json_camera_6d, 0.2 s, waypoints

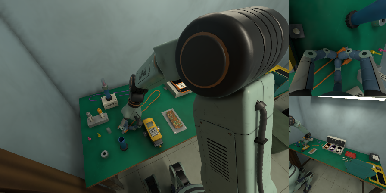R -88 163 599, -26 85 45, -96 -26 -5, 7, tips 0 -11 132, 8 5 130, -11 7 132. Base. Camera 558, 0 -67 -74
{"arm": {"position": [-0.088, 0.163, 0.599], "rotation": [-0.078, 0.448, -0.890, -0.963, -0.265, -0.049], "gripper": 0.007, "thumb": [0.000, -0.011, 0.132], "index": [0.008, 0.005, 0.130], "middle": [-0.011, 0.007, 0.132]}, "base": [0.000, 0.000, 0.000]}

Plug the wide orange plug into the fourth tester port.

{"arm": {"position": [-0.088, 0.165, 0.602], "rotation": [-0.077, 0.447, -0.891, -0.964, -0.263, -0.049], "gripper": 0.000, "thumb": [0.000, -0.009, 0.130], "index": [0.006, 0.004, 0.130], "middle": [-0.007, 0.004, 0.130]}, "base": [0.000, 0.000, 0.000]}
